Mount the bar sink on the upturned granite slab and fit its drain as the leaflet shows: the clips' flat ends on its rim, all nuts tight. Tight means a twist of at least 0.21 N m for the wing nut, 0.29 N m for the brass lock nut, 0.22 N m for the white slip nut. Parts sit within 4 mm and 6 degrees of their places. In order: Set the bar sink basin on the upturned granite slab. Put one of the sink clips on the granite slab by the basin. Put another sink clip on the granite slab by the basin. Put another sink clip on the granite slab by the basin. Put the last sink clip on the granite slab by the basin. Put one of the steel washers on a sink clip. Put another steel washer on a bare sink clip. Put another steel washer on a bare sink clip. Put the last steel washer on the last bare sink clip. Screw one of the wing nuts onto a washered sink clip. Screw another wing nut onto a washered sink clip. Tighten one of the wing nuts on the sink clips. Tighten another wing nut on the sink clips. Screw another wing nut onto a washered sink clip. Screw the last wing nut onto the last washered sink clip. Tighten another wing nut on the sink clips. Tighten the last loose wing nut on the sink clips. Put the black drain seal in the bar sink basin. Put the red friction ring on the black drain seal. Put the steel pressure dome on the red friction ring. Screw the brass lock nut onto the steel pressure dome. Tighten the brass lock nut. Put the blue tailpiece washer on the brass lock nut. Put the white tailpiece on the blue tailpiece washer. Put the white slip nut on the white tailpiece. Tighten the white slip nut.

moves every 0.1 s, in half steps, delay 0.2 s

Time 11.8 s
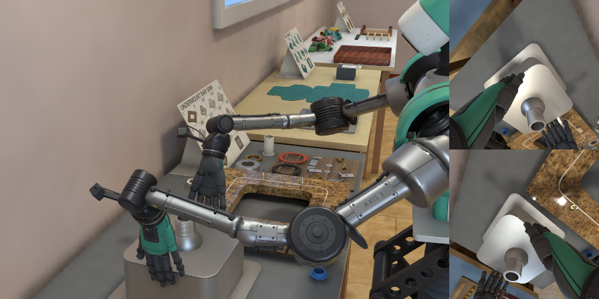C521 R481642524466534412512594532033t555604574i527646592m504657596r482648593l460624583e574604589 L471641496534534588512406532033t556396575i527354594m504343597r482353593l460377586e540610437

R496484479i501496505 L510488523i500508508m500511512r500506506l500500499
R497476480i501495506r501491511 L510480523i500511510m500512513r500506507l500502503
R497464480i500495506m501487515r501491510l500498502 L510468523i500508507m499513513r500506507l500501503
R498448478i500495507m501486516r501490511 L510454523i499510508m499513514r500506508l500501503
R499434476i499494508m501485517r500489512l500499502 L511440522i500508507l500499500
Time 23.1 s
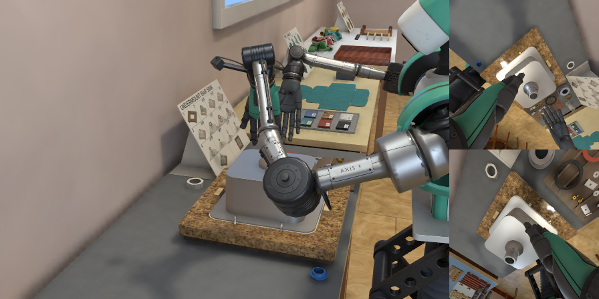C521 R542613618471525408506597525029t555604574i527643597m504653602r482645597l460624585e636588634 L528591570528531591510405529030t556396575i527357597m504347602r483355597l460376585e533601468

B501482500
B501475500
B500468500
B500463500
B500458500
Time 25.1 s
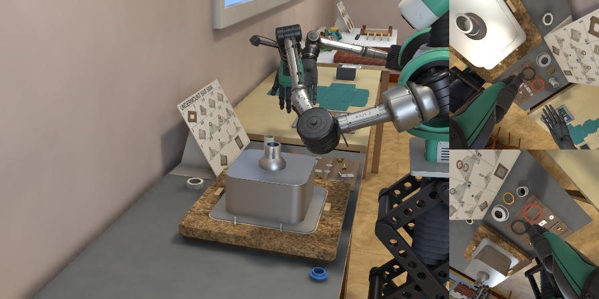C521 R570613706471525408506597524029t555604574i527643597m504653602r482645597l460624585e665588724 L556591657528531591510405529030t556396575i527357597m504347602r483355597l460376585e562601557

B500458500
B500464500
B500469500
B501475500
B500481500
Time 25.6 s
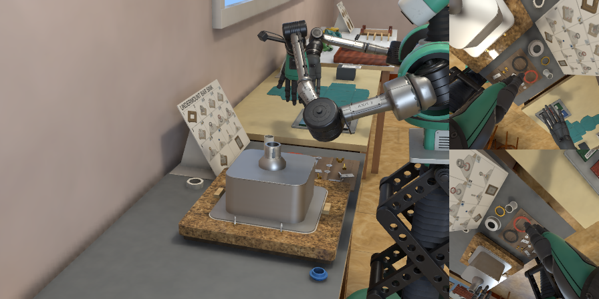C521 R577613727471525408506597524029t555604574i527643597m504653602r482645597l460624585e671588743 L562591678528531591510405529030t556396575i527357597m504347602r483355597l460376585e568601577

B500489500
B500495500
hold
hold
hold
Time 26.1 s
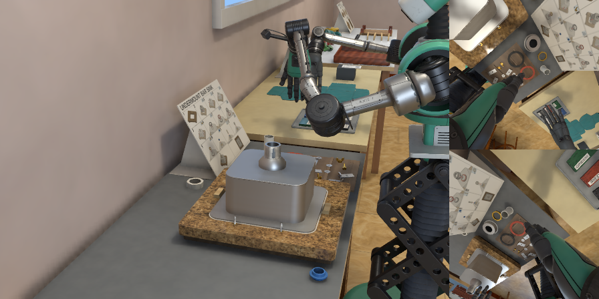C521 R579613733471525408506597524029t555604574i527643597m504653602r482645597l460624585e673588748 L564591684528531591510405529030t556396575i527357597m504347602r483355597l460376585e570601582

hold
hold
hold
R501498498
hold
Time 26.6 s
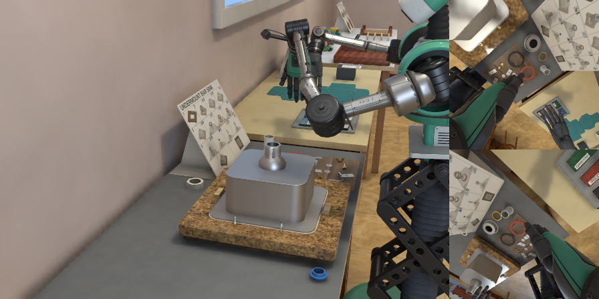C521 R579613733471525408506597525029t555604574i527643597m504653602r482645597l460624585e673588748 L564591684528531591510405529030t556396575i527357597m504347602r483355597l460376585e570601582

hold
hold
Lt503502501i499502502m500501501
Lt519519511i496509510m499522517r500509509l499501500
Lt521547529i492519517m499569522r502549524l502520515
Lt499575544i490527520m501599490r505591504l511562515
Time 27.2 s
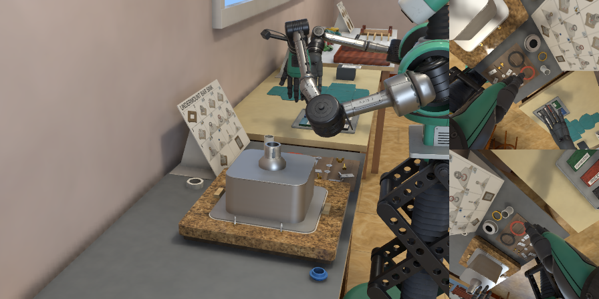C521 R579613733471525408506597525029t555604574i527643597m504653602r482645597l460624585e673588748 L564591684528531591510405529030t562401577i526359601m504352608r483357599l460377585e570601582

Lt456589539i492527516m503579458r507588464l517579485
Lt446570521i497518509m503538453r505550447l513557460
Lt458536505i499509504r502513464l511521465
Lt483518497m500501492
Lt490508498m500500497l502500494
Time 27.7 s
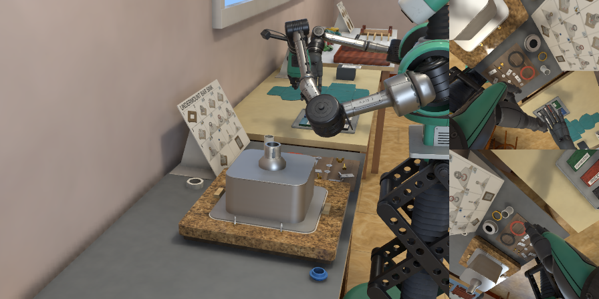C521 R579613733471525408506597525029t555604574i527643597m504653602r482645597l460624585e673588748 L564591684528531591510405529065t525504625i515393623m506456577r490459569l478461566e570601582

R501500503505494498500 L500506500497506501500t494496500i500506502m500500499l501499495
R505504509514484497500 L501518498492518503500t496489501i500511502
R509508516526472495500 L503534499485534505500t499487500i500511501l500500499e489472500
R511512522536460495500 L504546500481548510500t500490497i500512497e484452502
R514514523545452496500 L502556501478558513500t500491491i500511491e485444511
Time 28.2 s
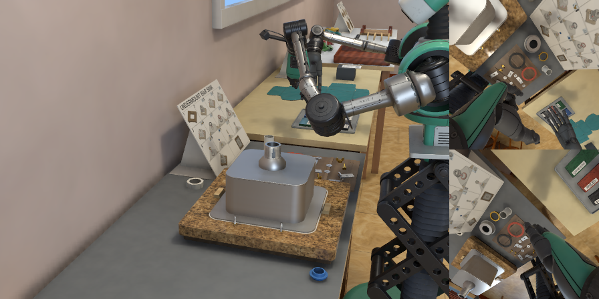C521 R580614734481534408505594534029t555604574i527643597m504653602r482645597l460624585e669589748 L565594683538536585515407532054t516500625i515405626m506456574r490460566l479461560e569599582

R516514524549446500500 L504560500478564517500t500488483i500513484e487442521
R521516523552444504500 L508562501479566520500i501511486e490436524
R523516524551444508500 L510562502481566525500t500490491i501510492e494438530
R523516524550446514500 L510562502483564526500t501489497i502510498e502456538
R523518524548446519500 L513564501485564526500t500495499i500501499e508480540
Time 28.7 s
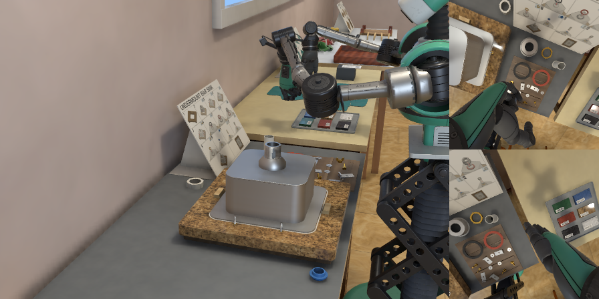C521 R586619741518569430481573566029t555604574i527643597m504653602r482645597l460624585e664587748 L567610682568556548546417531028t516484608i516425608m506456574r490460566l478461560e566584587

R525518523546444525500 L513564501489566528500t501490497i502508496m500500498r500499498l500500498
R528520522543444528500 L514564502492566531500t500500499i500503500m500500499r500500499l501500500
R530520523539446531500 L517564500496566531500t500501500i500503501m500500501
R529522525537448536500 L520564499501566530500t500501501m500500501r500500501
R527522524533450537500l499501499 L518566499503566529500t501492498i502509496m500500499r500500499l500500499
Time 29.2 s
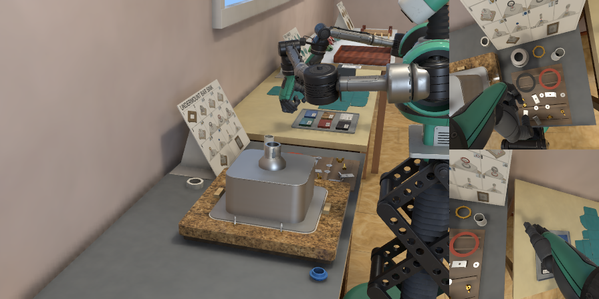C521 R592625749524593473436536568029t555604574i527643597m504653602r482645597l460624585e682579749 L571627681566575502575434503016t517476606i517433608m506456574r490460566l479461559e568583595

R526522521524454536500 L518564499505566530500t500499500i500500499m499500500r500500501l499500500
R523520518518464531500 L517564496510566528500t500500501i499498501m500500501l500500501
R518518514510474523500 L517566496513564527500i499495502m500500501r500500501l500500501
R510512508505484515500 L517566494516564524500
R503506503501494507500 L519566495519566523500
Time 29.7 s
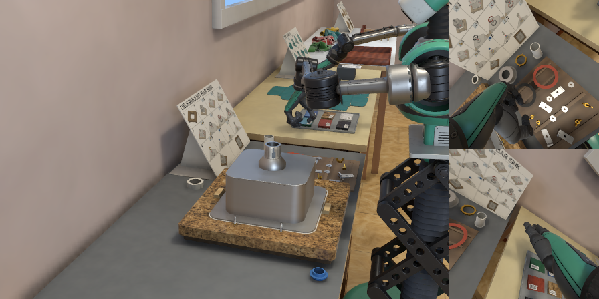C521 R597630755503600499410503543029t555604574i527643597m504653602r482645597l460624583e700559742 L574644679539589476576455454013t517473606i517433608m506456574r490460567l478461560e568587593

L518566492522566520500
L517566490525564519500
R500498500 L518566488526564515500e498528445
L518568488527566513500e500526446
L513564488527562509500
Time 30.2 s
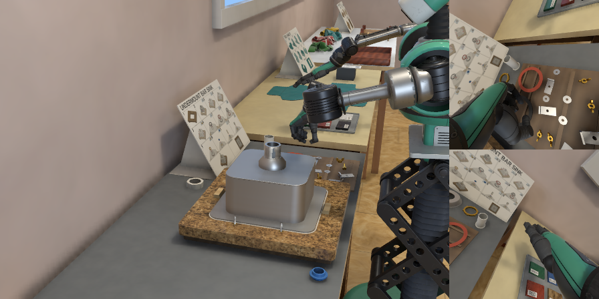C521 R597631755500600499408500540029t555604574i527643597m504653602r482645597l460624583e701558741 L577661678509598480543478412014t517473607i517432608m506456574r490460566l478461560e568595582

L511558489525554503500
L507546492521544502500
L504534495514532502500
L501520496511520500500
hold
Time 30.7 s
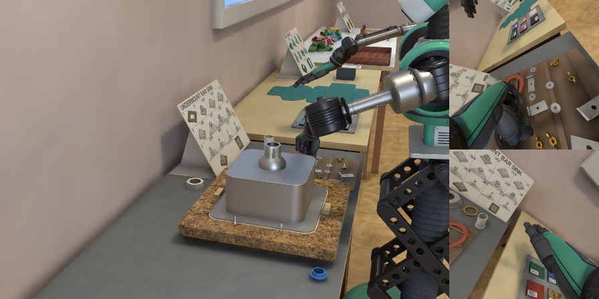C521 R597631755500600499408500540029t555604574i527643597m504653602r482645597l460624583e701558741 L580675676499600497501497400014t517473607i517432608m506456574r490460566l478461560e568600573

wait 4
R502500501 L502500501
hold
hold
R500500500
hold
hold
L505506504
L508512507
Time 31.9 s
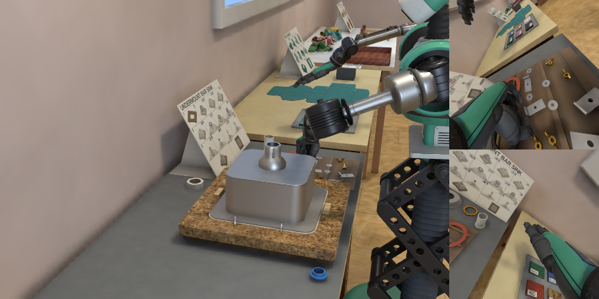C521 R598631756500600499408500540029t555604574i527643597m504653602r482645597l460624583e701558741 L580676676500600500498500400014t517473607i517432608m506456574r490460566l478461560e569600573

L510516508500502500500
L508518507
L507528505
L504536501
L498534499
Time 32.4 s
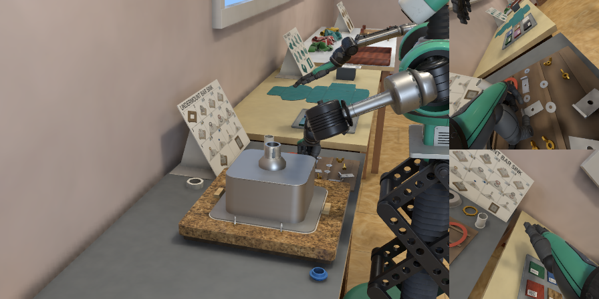C521 R598631756500600499408500540029t555604574i527643597m504653602r482645597l460624583e701558741 L582679678500600500497500400014t517473607i517432608m506456574r490460566l478461560e570603575

L498524499
hold
hold
L501502498
hold
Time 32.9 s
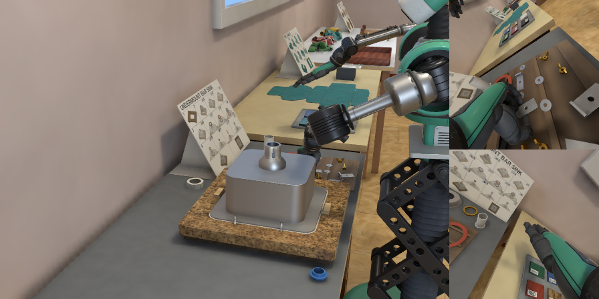C521 R598631756500600499408500540029t555604574i527643597m504653602r482645597l460624583e701558741 L582685678500600500497500400014t517473607i517432607m506456574r490460566l478461560e571605576

hold
L501504498t501501500
L500506500
Li499500501
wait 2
L500500500497500501500
L500496500t501498500i500502501e496490505
Lt500492500i501508501
Lt500494500i500501500
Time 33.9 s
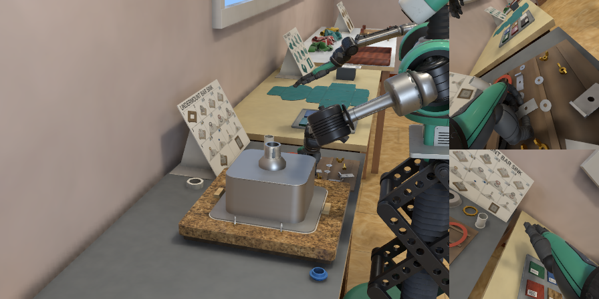C521 R598631756500600499408500540029t555604574i527643597m504653602r482645597l460624583e701558741 L582685678499600500497499400014t518474606i517433607m506457574r490460566l478461560e571605576

Lt500496499i501503498m500500498r500500498l501500498
Lm500500497r500500497l501500497
L500498500i500504498m500500497r500500497
L500494500i500504499m500500497r500500497l500499498
L500486500t500497499r500499498l500499498
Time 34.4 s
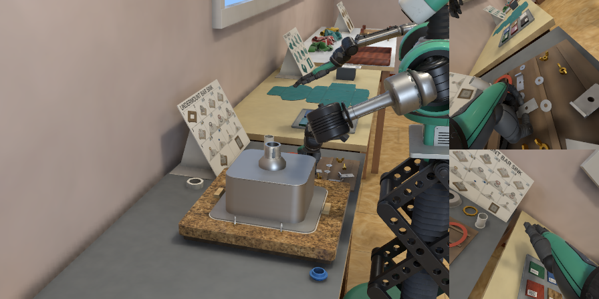C521 R598631756500600499408500540029t555604574i527643597m504653602r482645597l460624583e701558741 L582685678499600499497499400009t518470606i518435608m506456572r490460564l479461558e571604577

L500480500i501504499m500500498r500499498
L500472500t501495498i501505499m500500498r500499498l500500499
L500466500t501494497i501505498m500500498r500499498l500500498
L500466500
L500472500t501492496i501507497m500499498r500499498l500499498
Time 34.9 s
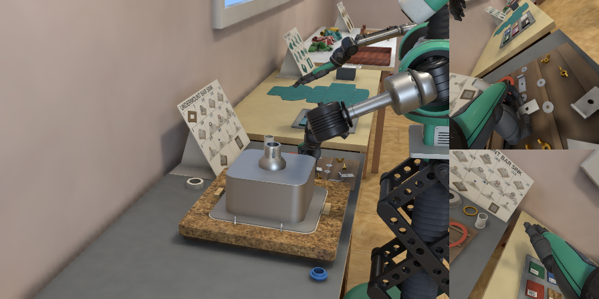C521 R598631756500600499408500540029t555604574i527643597m504653602r482645597l460624583e701558741 L582680678499600499497499400009t518470607i518437608m506456568r490459561l478460555e570602575

L500484500
Lt501491496m500499497r500499498l500499498
Lt501490496i501508497r500499498
hold
hold
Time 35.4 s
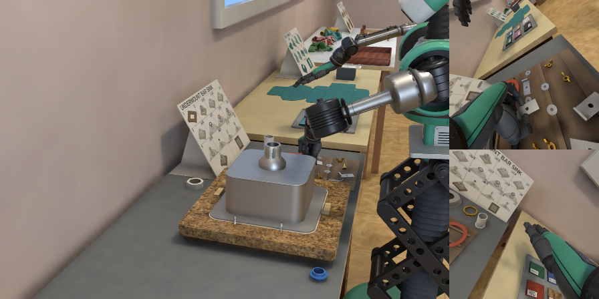C521 R598631756500600499408500540029t555604574i527643597m504653602r482645597l460624583e701558741 L582676678499600499497499400009t518470607i518437608m506455565r490458558l478459552e569601575

L486486488500496500500
L468470477500492500500t501490495m500500499r499500499l500499499
L447454459500486500500
L438446449501482498500
L428436443501480498500e492456434
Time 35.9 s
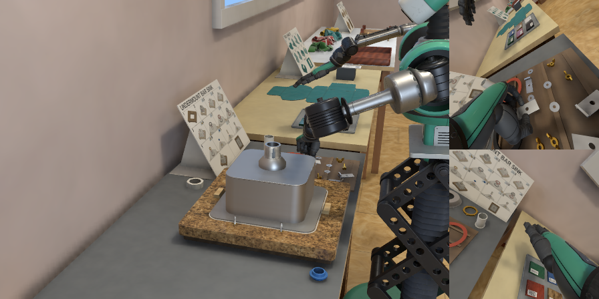C521 R598631756500600499408500540029t555604574i527643597m504653602r482645597l460624583e701558741 L578672675499600499500499400009t517470607i518437608m506455564r490457557l478458551e568598570

L427432440500478500500e494452435
L425430440500478500500
L428432437500478500500
L427432434500478500500
L430432433498478499500
